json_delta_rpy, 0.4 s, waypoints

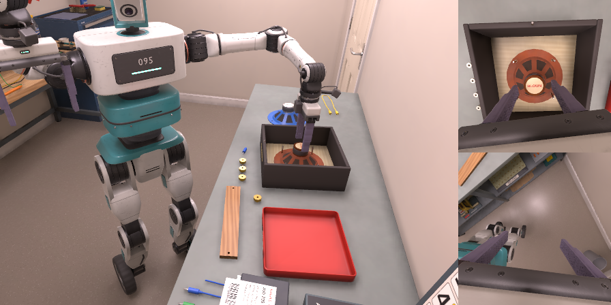R 297 -325 360, 0 0 -100, 0 -100 0, 128. L 470 428 109, 0 0 -100, 85 -52 0, 80. Base. Camera 1123 -366 717, -68 49 -55, 57 82 2

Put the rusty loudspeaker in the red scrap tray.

{"right": {"position": {"x": -0.3, "y": 0.0, "z": -0.5}}, "left": {"position": {"x": 0.0, "y": 0.2, "z": -30.3}, "rotation": {"roll": 0.0, "pitch": -0.1, "yaw": 0.0}}, "base": {"forward": -0.7, "left": 0.0, "turn_left": 0.0}}
